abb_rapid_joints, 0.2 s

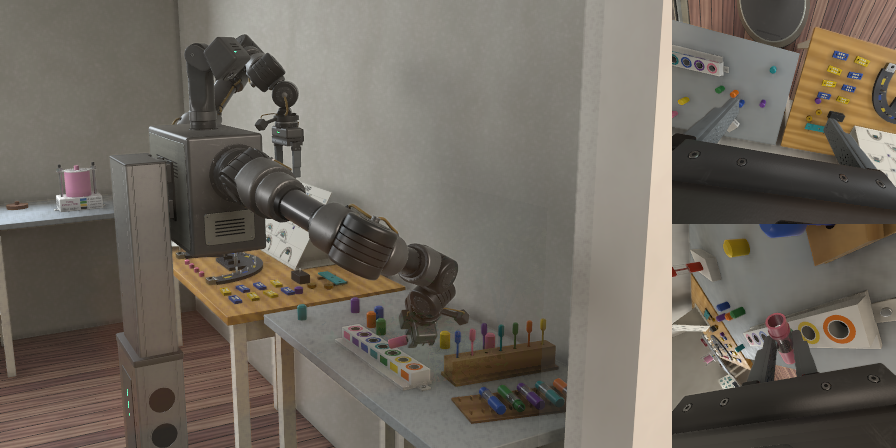R joints 35 78 -61 107 -42 19 -49, 405 -369 94, 17 68 -71, -22 -68 -70, 22. L joints 137 28 -94 137 -69 41 -154, 331 159 422, 0 0 -100, 0 100 0, 110. Torso joints 843. Base. Camera -492 -1811 734, 43 88 -21, 90 -44 -2
T_ROB_R: MoveAbsJ [34.6,77.6,-60.6,107.2,-41.5,18.7,-49.1], vmax, fine, tool0;
T_ROB_R: g_MoveTo 21.6;
T_ROB_L: MoveAbsJ [136.7,28.0,-93.5,137.5,-69.0,40.9,-153.9], vmax, fine, tool0;
T_ROB_L: g_MoveTo 110.0;
Set_torso [843.4];
Set_base [0.0,0.0,0.0];

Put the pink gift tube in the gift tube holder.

T_ROB_R: MoveAbsJ [34.8,76.6,-61.5,110.6,-39.0,16.2,-56.8], vmax, fine, tool0;
T_ROB_R: g_MoveTo 19.1;
T_ROB_L: MoveAbsJ [136.7,28.0,-93.5,137.4,-69.0,41.0,-154.0], vmax, fine, tool0;
Set_base [-0.1,0.0,0.0];
